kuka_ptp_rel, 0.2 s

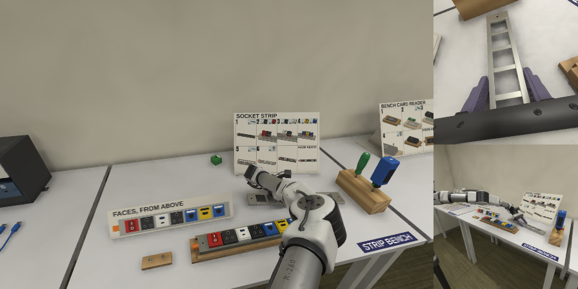R joints 55 90 -120 63 -127 87 120, 768 -464 19, -16 -81 -57, -98 19 0, 58. Torso joints 682. Base. Camera 258 -19 645, 83 -18 -53, -21 -98 0

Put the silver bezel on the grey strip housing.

PTP_REL {A1 1.13, A2 2.57, A3 1.12, A4 2.54, A5 1.09, A6 1.55, A7 -0.77}
GRIP(47.8)
